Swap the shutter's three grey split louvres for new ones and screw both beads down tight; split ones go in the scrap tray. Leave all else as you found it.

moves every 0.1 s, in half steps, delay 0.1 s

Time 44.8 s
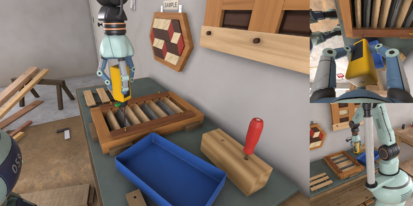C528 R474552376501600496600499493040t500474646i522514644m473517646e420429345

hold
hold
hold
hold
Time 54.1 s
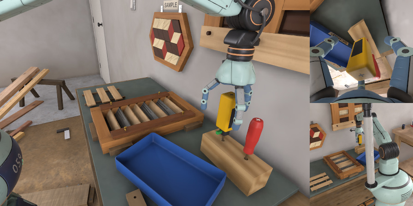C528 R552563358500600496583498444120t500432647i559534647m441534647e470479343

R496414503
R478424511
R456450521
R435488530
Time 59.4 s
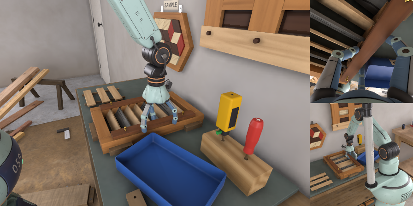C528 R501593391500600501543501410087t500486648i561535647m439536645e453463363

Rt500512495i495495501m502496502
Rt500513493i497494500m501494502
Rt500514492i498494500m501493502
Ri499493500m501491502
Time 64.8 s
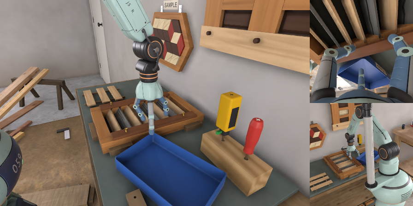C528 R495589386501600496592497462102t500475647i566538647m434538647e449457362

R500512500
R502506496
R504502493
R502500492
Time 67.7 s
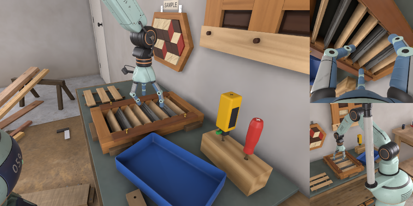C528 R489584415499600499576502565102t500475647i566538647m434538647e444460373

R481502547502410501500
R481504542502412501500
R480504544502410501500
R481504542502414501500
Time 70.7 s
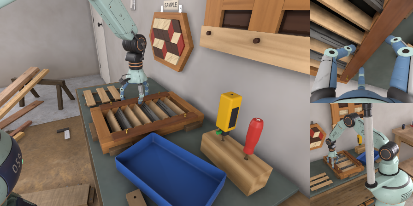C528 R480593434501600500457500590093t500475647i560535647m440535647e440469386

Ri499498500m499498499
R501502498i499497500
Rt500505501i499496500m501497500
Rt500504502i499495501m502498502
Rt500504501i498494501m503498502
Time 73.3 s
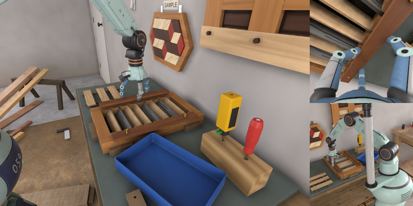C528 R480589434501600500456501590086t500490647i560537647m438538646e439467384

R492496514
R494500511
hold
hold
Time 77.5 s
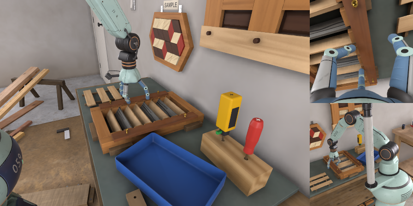C528 R472591433499600504531497595102t500476647i566538647m434539647e437464384

R497502505
R496500507
R498500508
R498500508
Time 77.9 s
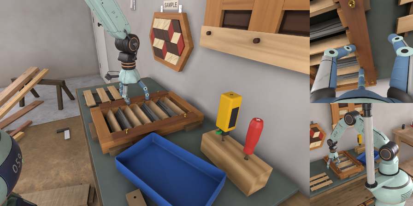C528 R472592434499600504531496595102t500475647i566538647m434539647e437464384

R497500505
R498500504
hold
hold
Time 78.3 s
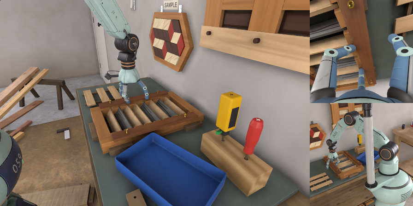C528 R471592435499600504531496595102t500475647i566538647m434539647e437465385

hold
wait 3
R502500496
R504498493
R504490493
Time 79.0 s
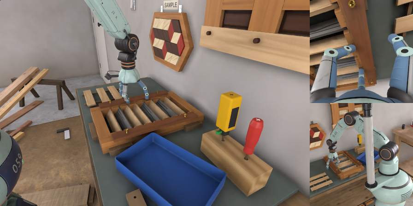C528 R471592435499600504531496595102t500475647i566538647m434539647e437465385

R503480495
R501470494
R501466494499504502500
R504474484495520504500
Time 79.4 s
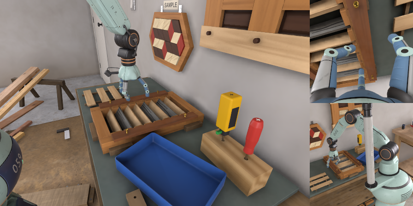C528 R472587433499600504531496595102t500475647i566538647m434539647e436462383

R507488474490538506500
R510496465487550507500
R512496458486558508500
R513494455485562510500
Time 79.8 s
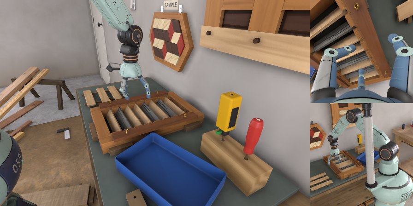C528 R474584427495600498558505581102t500475647i566538647m434539647e437460381

R513496452485562510500
R510508441487554507500
R506518430490542506500
R505522437494524503500
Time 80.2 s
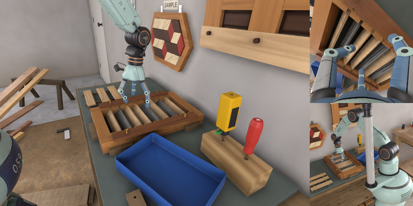C528 R476584415486599492586515549102t500475647i566538647m434539647e441460377

R502522451
R499516472
hold
hold
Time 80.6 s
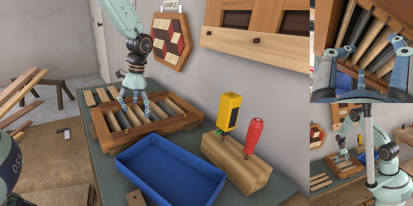C528 R477588406485598492589517543102t500475647i566538647m434539647e444460373

hold
Ri492496501m508495501
Ri482490504m517490504
Ri482490504m517490504
Ri482490502m518490502
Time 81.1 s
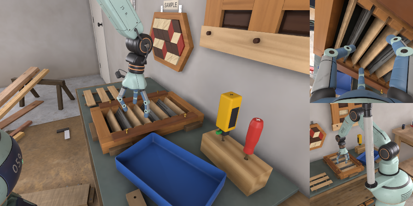C528 R477588406485598491589517543092t500475647i560534648m440535648e444460373

Ri482490500m518490500
Ri482490499m517490499
Ri483490498m517490498
Ri484490497m517490497
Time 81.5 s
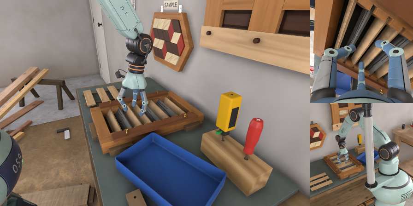C528 R477588406485598491589517543059t500475647i538522650m462523650e444460373

Ri489493497
hold
hold
R489516494501500503500
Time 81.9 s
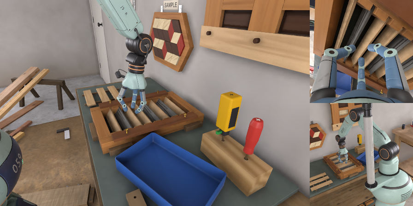C528 R477588406485598491589517543035t500475647i523513647m478513647e444460373

R482532488
R480538487
R479534488
R482528492
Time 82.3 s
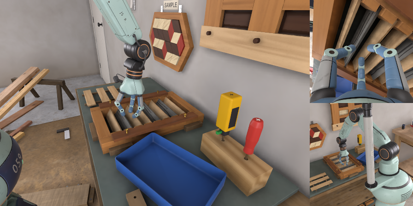C528 R473594404484598492588518543034t500475647i522512647m478513647e445462374

R485522494
R492512498
hold
hold
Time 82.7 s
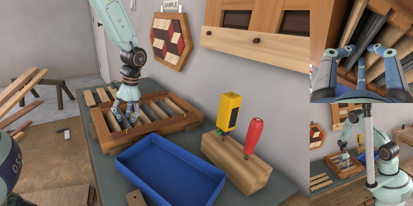C528 R470599403484598492588518543034t500475647i522512647m478513647e446464375

Rt500508500i494497500m506496500
Rt500507502i495497501m505497501
Rt500507502i495497501m505497501
Rt500509500i493496499m507496499
Rt500510499i494497499
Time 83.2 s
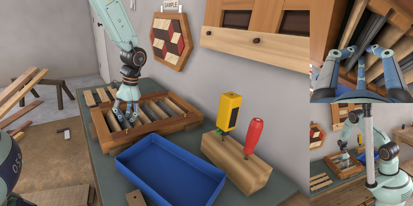C528 R470598403484598492588518543023t500481648i518510648m483510648e446464375

Rt500512497
R502502501t500512496
Ri498498499m502498499
Ri497497499m502497499
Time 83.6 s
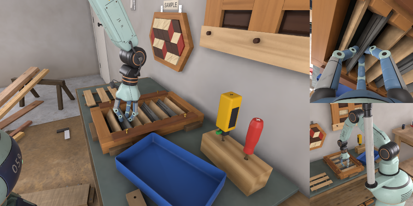C528 R470598403483598492588519543014t500485649i513508647m488508647e445464375

Ri497496498m503495498
Ri496495498m503494498
Ri496494497m503493498
Ri497493497
hold
R506500501
R513486505
R522470510i501500500m500500499
R525460512
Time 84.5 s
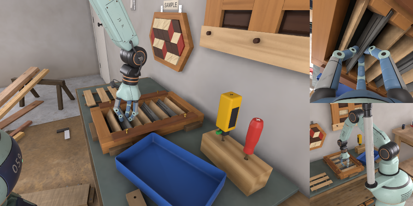C528 R471597403483598491588519543012t500485649i512507647m488507647e445463375

R525454512i501500500m501500498
R519444511i500498499m501498498
R509436505i499495499m501494498
R502444501t500507497i499493498m501492498
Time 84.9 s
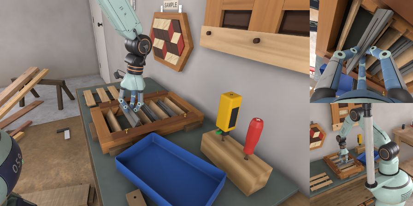C528 R475587405484598492588518543012t500489648i512509647m488510646e444459372

R498458499
R498478499
R500492500i499498500m500498501
Rm500498502
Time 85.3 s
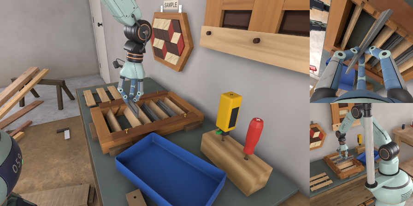C528 R475577405484598492588518543011t500488648i512508647m488508646e440453370

Ri498497500m501496501
Ri498494499m501494500
Ri498492498m501492499
Ri498491497m501491497
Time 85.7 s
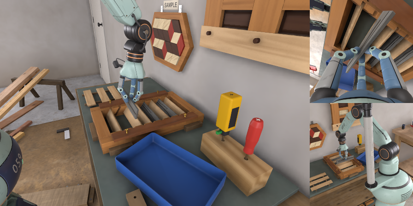C528 R475577405484598492588518543011t500489648i512509648m488508648e440453370

hold
hold
R511500476502496496500
R522500448508492490500
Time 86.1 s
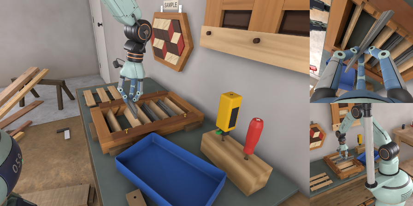C528 R475577405484598492588518543010t500487649i512507647m488506647e440453370

R532500422510488485500
R538500407511486483500
R540500403512486482500
R541498401512484482500
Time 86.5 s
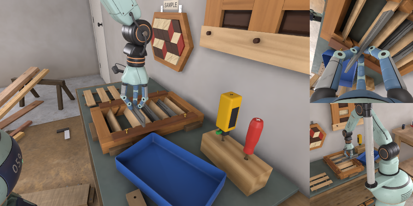C528 R482578390493600498586507551010t500487649i511506647m488506647e441448360

R541498401512484482500
R542500400512484482500
R542500400512484482500
R541500401512484482500
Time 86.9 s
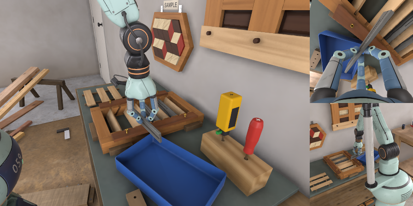C528 R492577368507599508579489561010t500487649i511506647m488506647e442443347

R542500402512484482500
R542504402512484482500
R539522417511484483500
R535540432509488487500
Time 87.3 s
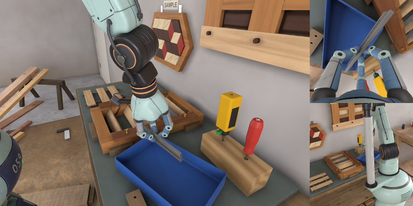C528 R502578347518596520569473567010t500487649i511506647m488506647e445443333

R526558462505492491500
R515568490
R510566503
R506552506
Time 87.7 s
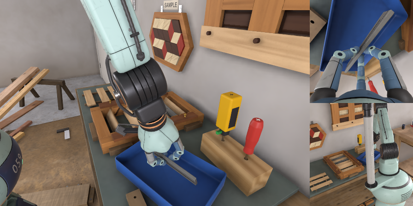C528 R508589338522594525563466570010t500487649i511506647m488506647e455452326

R504530502
hold
hold
hold
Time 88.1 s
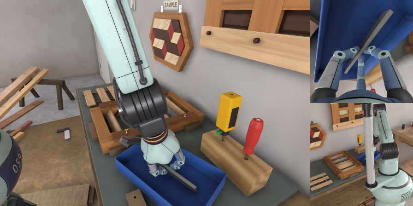C528 R509597338523594525563466570010t500487649i512506647m488506647e460458326

Rt500507497i500501500m500501500
R496500500t500502499i500501500
R489498496t500499500i501500500m499500500
R482494492t500496500i503500500m497500500
